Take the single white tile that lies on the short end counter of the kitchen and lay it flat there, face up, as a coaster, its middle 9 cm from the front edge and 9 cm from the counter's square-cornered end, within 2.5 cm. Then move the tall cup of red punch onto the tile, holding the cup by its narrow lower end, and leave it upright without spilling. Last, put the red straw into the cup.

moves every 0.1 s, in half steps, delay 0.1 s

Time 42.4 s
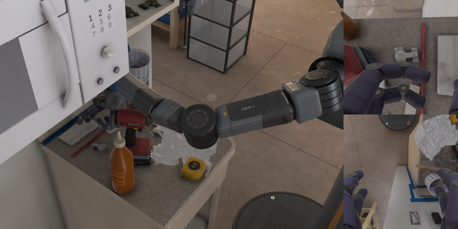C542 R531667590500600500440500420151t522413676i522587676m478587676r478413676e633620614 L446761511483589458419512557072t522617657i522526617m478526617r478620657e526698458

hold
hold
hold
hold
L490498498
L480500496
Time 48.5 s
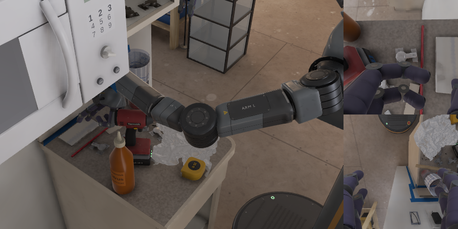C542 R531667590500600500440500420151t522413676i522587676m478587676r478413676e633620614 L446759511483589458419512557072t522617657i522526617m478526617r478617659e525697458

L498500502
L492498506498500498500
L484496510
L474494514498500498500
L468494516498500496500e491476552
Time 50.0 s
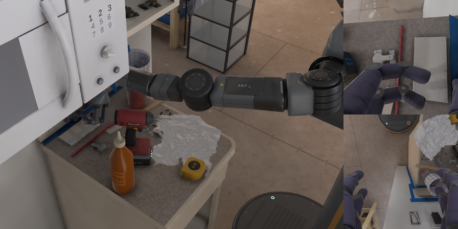C542 R531667590500600500440500420151t522413676i522587676m478587676r478413676e633620614 L432764519489588454420519556072t522617657i522526617m478526617r478618658e526689489

hold
hold
L500502498
L500506498
hold
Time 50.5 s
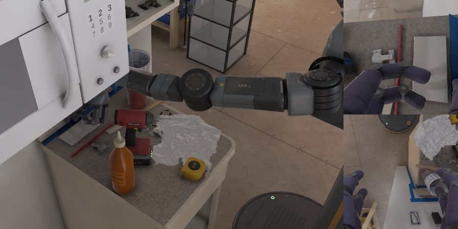C542 R531667590500600500440500420151t522413676i522587676m478587676r478413676e633620614 L432765519488588454420519556072t522617657i522526617m478526617r478618658e526689489

hold
hold
L500502500
L500504500
hold
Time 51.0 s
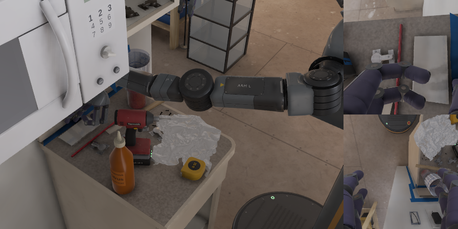C542 R531667590500600500440500420151t522413676i522587676m478587676r478413676e633620614 L432766519488588454420519556072t522617657i522526617m478526617r478618658e526690490

hold
hold
L504500498500500498500
L506500498r500501500
L508498496498500498500
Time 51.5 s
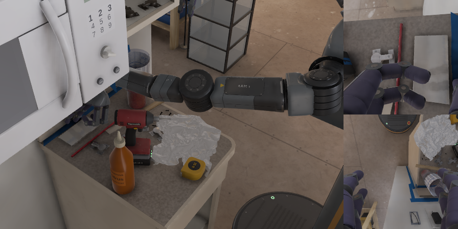C542 R531667590500600500440500420151t522413676i522587676m478587676r478413676e633620614 L432766519489588455420519556072t522617657i522526617m478526617r478619658e526690489

L508498494r500499501
L510496494498500496500r500498501
L512496494498500496500r500502498
L512496494498500496500r500502497
L512496492498500496500r500501499
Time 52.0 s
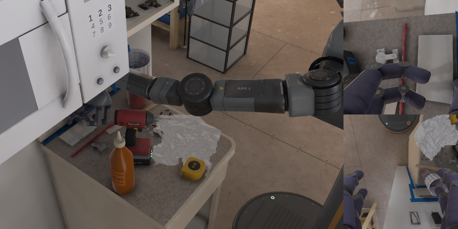C542 R531667590500600500440500420151t522413676i522587676m478587676r478413676e633620614 L435765517490588453420521556072t522617657i522526617m478526617r478621656e525691485

L510496494498500496500r500499500
L508498496r500495503
L508498498498500498500r500492506
L506496498r500491508
L500482500r500495506
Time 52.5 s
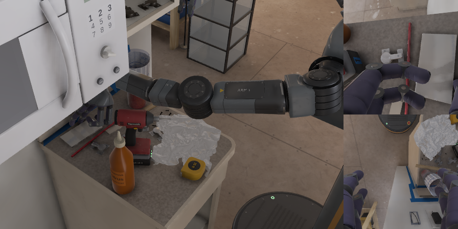C542 R531667590500600500440500420151t522413676i522587676m478587676r478413676e633620614 L437764516492587452421524556072t522617657i522526617m478526617r478618658e525692483

L498470500r500494505
L500460498r500500501
L504458496r500503497e492480488
L504472498r500505496
L502490500r500503497
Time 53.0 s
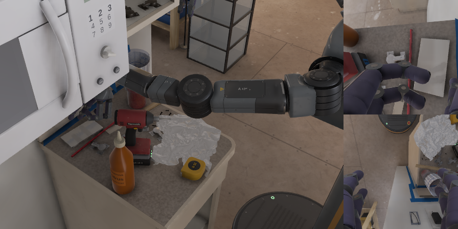C542 R531667590500600500440500420151t522413676i522587676m478587676r478413676e633620614 L437756516492587452421524556072t522617657i522526617m478526617r478616661e524688480

Lr500502498
hold
Lr500501499
hold
L492498500502502502500t500467517i500461544m500461544r500461517
L478500504504504508500t500458518i500431554m500431554r500457517
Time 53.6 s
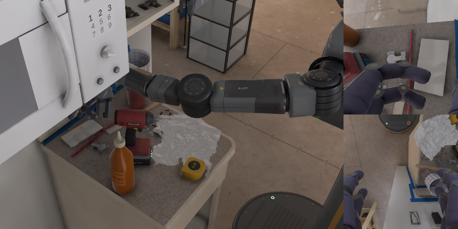C542 R531667590500600500440500420151t522413676i522587676m478587676r478413676e633620614 L437755516493587452421524556072t522617657i522526617m478526617r478618658e524688480

L464502509506508514500t500465514
L452506513508512518500r500480503
L446510511508514518500r500485501
L448514511510514518500t500498499r500486500
L454514511510512518500t500490499r500487500
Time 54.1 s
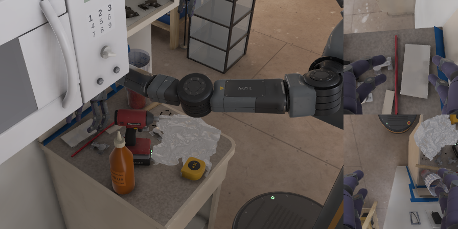C542 R531667590500600500440500420151t522413676i522587676m478587676r478413676e633620614 L426757518479588458423512563097t522575677i522459671m478459671r478570676e524687481

L462514509506510514500t500482499r500487500
L476512504504508510500t500479500r500487500
L490506502t500482500r500487500
Lt500487500r500489496
Lt500492496r500495499
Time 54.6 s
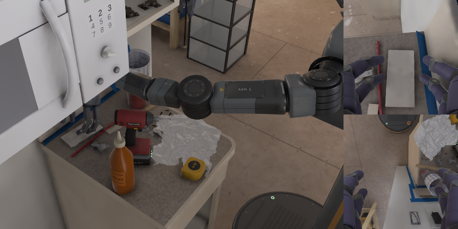C542 R531667590500600500440500420151t522413676i522587676m478587676r478413676e633620614 L417760520466587465428500569076t522552676i522457671m478457671r478550676e524689480

Lt500495496r500496496
L500502502t500498501i500503500m500503500r500496498
L500508502502498498500t500499498i500500501m500500501r500499498
L502512502t500499498
L500512502i500499500m500499500r500501500
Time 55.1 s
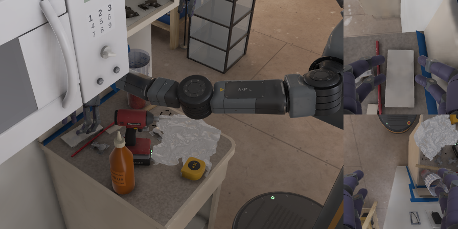C542 R531667590500600500440500420151t522413676i522587676m478587676r478413676e633620614 L417761521467588465428500569066t522544674i522459671m478459671r478542671e524689481

L500514502
L500516500502500498500
L502516500
L500514502
L500512500
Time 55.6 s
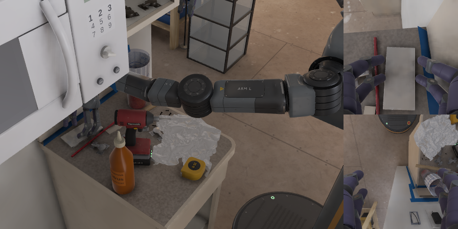C542 R531667590500600500440500420151t522413676i522587676m478587676r478413676e633620614 L417765521468589466427500569066t522543671i522458671m478458671r478543671e524690483

L500510500
L500508500
L500510500
Lm500499501
hold
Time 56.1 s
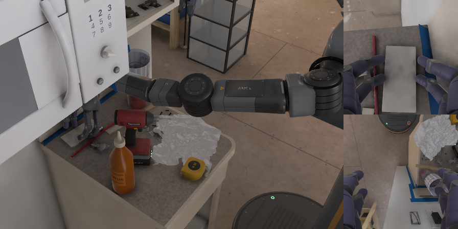C542 R531667590500600500440500420151t522413676i522587676m478587676r478413676e633620614 L417767521468589466427500569066t522543671i522458671m478458670r478543671e525690484

Lm500498501
L500508500500500502500m500498502
hold
Lm500498502
L500502500m500498501
L500490500
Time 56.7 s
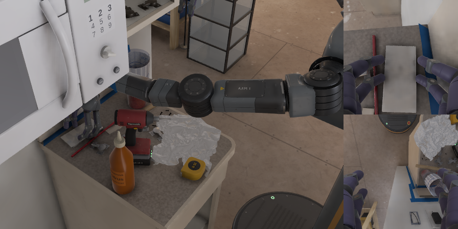C542 R531667590500600500440500420151t522413676i522587676m478587676r478413676e633620614 L418767521468589466428500569066t522543671i522458671m478457671r478543671e525691484

L498480500
L498474500m500501500
L500480500
L502490500m500502499
hold
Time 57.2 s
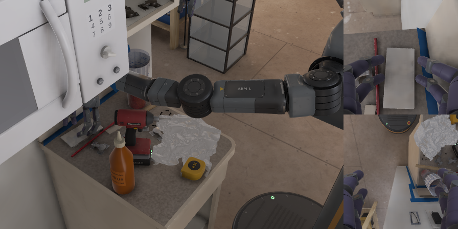C542 R531667590500600500440500420151t522413676i522587676m478587676r478413676e633620614 L417763521468588466427500569066t522543671i522458671m478456672r478543671e524689482

hold
hold
hold
L502502500
L500508500500502498500
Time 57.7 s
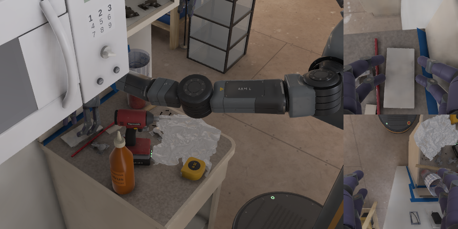C542 R531667590500600500440500420151t522413676i522587676m478587676r478413676e633620614 L417763521468588466427500569066t522543671i522458671m478458671r478543671e524689481

L500512498
L500510500502500498500
L500510500
L500510500
L502508500
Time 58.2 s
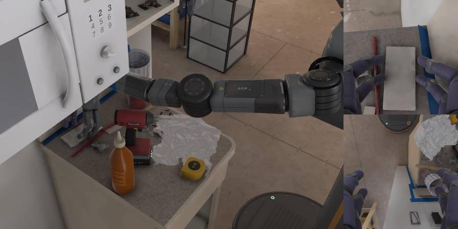C542 R531667590500600500440500420151t522413676i522587676m478587676r478413676e633620614 L417766521469589467428500569066t522543671i522458671m478458671r478543671e524690483

L500506500
L500506500
L500506500
hold
Lm500499501
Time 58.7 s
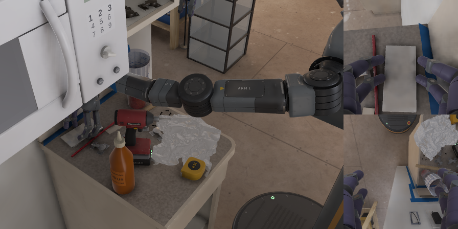C542 R531667590500600500440500420151t522413676i522587676m478587676r478413676e633620614 L418767521469589467428500569066t522543671i522458671m478458671r478543671e525690484

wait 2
Lt500495493i500505492m500501500
Lt500495492m500501500
Lt500495492i500504492
Lt500499495i500503492
Li500504493
L498502500t500501498i500504495
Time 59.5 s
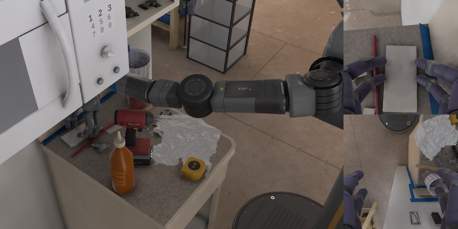C542 R531667590500600500440500420151t522413676i522587676m478587676r478413676e633620614 L418767521469589467428500569051t522534662i522464661m478458671r478544671e525691483

Lt500501498i500504498
Lt500501497i500504499
Lt500501497i500505499
L498502502i500505500
Lt500502499i500505500
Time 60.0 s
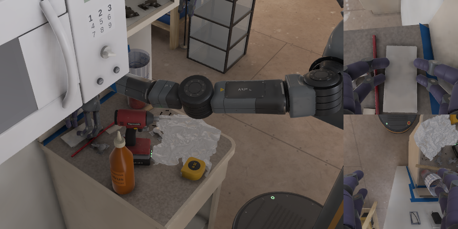C542 R531667590500600500440500420151t522413676i522587676m478587676r478413676e633620614 L418767521469589468428500569042t522532658i522471656m478458671r478544671e525691482

Lt500502499i500505500
Lt500504504i500505500
Lt500506507i500505500
Li500505500
Li500505500
